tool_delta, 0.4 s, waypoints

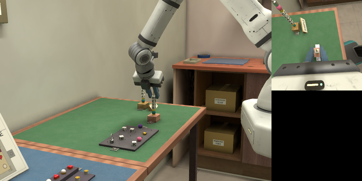R 68 319 1333, 24 82 52, 90 1 -43, 21. Base. Camera 430, 0 22 98, 100 2 0

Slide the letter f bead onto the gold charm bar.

R490500493 B500500500
